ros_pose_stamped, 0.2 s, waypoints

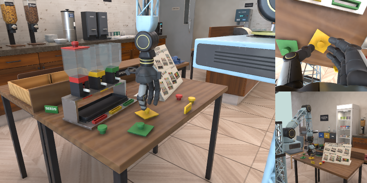R 472 155 65, 2 -3 -100, 48 -88 3, 42, tips 0 -34 176, 30 31 178, 0 31 178, -30 31 178. Base. Camera -181 686 409, 76 -56 -33, -59 -81 -1
pose: {position: {x: 0.4724, y: 0.1553, z: 0.0646}, orientation: {x: 0.969, y: 0.247, z: 0.007, w: 0.015}}
gripper: {position: 0.0416}
thumb: {thumb_x: 0.0000, thumb_y: -0.0336, thumb_z: 0.1759}
index: {index_x: 0.0303, index_y: 0.0312, index_z: 0.1780}
middle: {middle_x: 0.0000, middle_y: 0.0312, middle_z: 0.1782}
ring: {ring_x: -0.0303, ring_y: 0.0313, ring_z: 0.1781}
base: {forward: 0.0000, left: 0.0000, turn_left: 0.000}

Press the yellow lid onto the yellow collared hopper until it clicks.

pose: {position: {x: 0.4725, y: 0.1553, z: 0.0620}, orientation: {x: 0.969, y: 0.247, z: 0.007, w: 0.015}}
gripper: {position: 0.0423}
thumb: {thumb_x: 0.0000, thumb_y: -0.0342, thumb_z: 0.1759}
index: {index_x: 0.0303, index_y: 0.0313, index_z: 0.1779}
middle: {middle_x: 0.0000, middle_y: 0.0308, middle_z: 0.1783}
ring: {ring_x: -0.0303, ring_y: 0.0312, ring_z: 0.1779}
